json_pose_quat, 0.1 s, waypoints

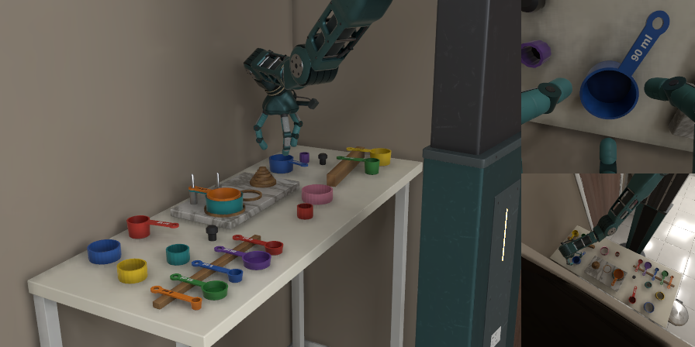R 546 -266 70, 0 0 -100, 13 99 0, 77, tips 0 -47 152, 41 23 152, -41 23 152. Base. Camera -588 1151 590, 62 -72 -31, -77 -64 -3
{"arm": {"position": [0.546, -0.266, 0.070], "rotation": [0.002, 0.066, 0.998, -0.001], "gripper": 0.077, "thumb": [0.000, -0.047, 0.152], "index": [0.041, 0.023, 0.152], "middle": [-0.041, 0.023, 0.152]}, "base": [0.000, 0.000, 0.000]}

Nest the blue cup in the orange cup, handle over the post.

{"arm": {"index": [0.041, 0.024, 0.152]}, "base": [0.001, 0.000, 0.001]}
